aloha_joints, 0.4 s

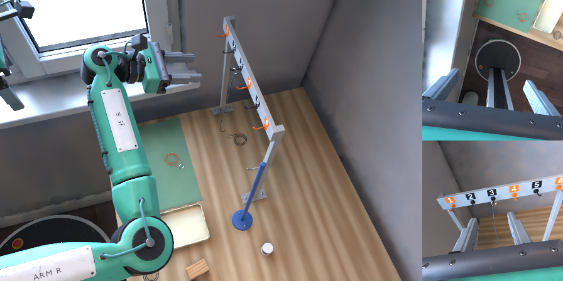R joints 69 6 -75 97 -4 -98 -102, 693 59 1235, 94 -13 -30, -14 -99 0, 50. L joints 164 25 -135 138 144 -54 66, 323 127 1290, 0 0 -100, 0 -100 0, 110. Torso joints 794. Camera 486 -447 1881, 23 43 -88, 91 -42 3
[2.864, 0.430, -2.355, 2.409, 2.508, -0.940, 1.160, 1.00, 1.207, 0.102, -1.308, 1.685, -0.062, -1.703, -1.786, 0.46, 0.794]

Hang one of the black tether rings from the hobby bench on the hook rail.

[2.864, 0.429, -2.355, 2.409, 2.508, -0.940, 1.160, 1.00, 1.209, 0.096, -1.297, 1.699, -0.037, -1.734, -1.800, 0.46, 0.793]
